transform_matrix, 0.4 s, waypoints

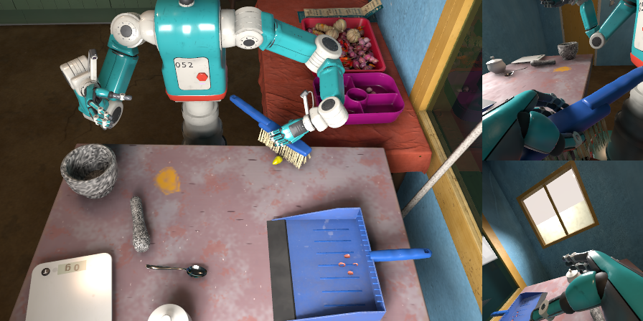R 373 -119 288, 33 94 -11, 94 -32 12, 63, tips 10 -8 81, 14 69 82, 3 70 83, -8 70 80, -19 69 68. L 224 223 58, -51 -48 -71, -66 75 -4, 31, tips 11 -8 82, 14 -49 83, 3 -48 83, -8 -44 80, -18 -57 72. Camera 1009 118 860, -65 1 -76, 2 100 -1
right matrix: -0.076 0.939 0.334 0.373 0.146 -0.321 0.936 -0.119 0.986 0.120 -0.113 0.288; gripper: 0.063; thumb: 0.010 -0.008 0.081; index: 0.014 0.069 0.082; middle: 0.003 0.070 0.083; ring: -0.008 0.070 0.080; little: -0.019 0.069 0.068
left matrix: -0.552 -0.660 -0.510 0.224 -0.452 0.751 -0.482 0.223 0.701 -0.035 -0.712 0.058; gripper: 0.031; thumb: 0.011 -0.008 0.082; index: 0.014 -0.049 0.083; middle: 0.003 -0.048 0.083; ring: -0.008 -0.044 0.080; little: -0.018 -0.057 0.072

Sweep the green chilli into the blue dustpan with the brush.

right matrix: -0.077 0.939 0.334 0.373 0.145 -0.321 0.936 -0.119 0.986 0.121 -0.111 0.288
left matrix: -0.542 -0.682 -0.491 0.254 -0.468 0.731 -0.497 0.193 0.698 -0.040 -0.715 0.058; gripper: 0.016; thumb: 0.012 -0.033 0.076; index: 0.014 -0.035 0.079; middle: 0.003 -0.040 0.081; ring: -0.008 -0.041 0.079
